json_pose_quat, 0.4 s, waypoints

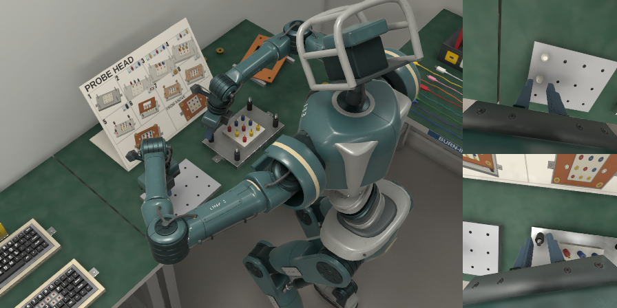R 427 95 62, 19 8 -98, 35 -94 -1, 28. L 361 360 61, -1 0 -100, 0 -100 0, 28. Base. Camera -385 871 1357, 43 -45 -78, -74 -68 -1
{"right": {"position": [0.427, 0.095, 0.062], "rotation": [0.021, -0.979, -0.175, -0.100], "gripper": 0.028}, "left": {"position": [0.361, 0.360, 0.061], "rotation": [0.000, -1.000, 0.000, 0.003], "gripper": 0.028}, "base": [0.000, 0.000, 0.000]}

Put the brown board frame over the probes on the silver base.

{"right": {"position": [0.444, 0.040, 0.103], "rotation": [0.019, -0.982, -0.171, -0.079], "gripper": 0.068}, "left": {"position": [0.361, 0.360, 0.053], "rotation": [0.001, -1.000, 0.000, 0.002]}}
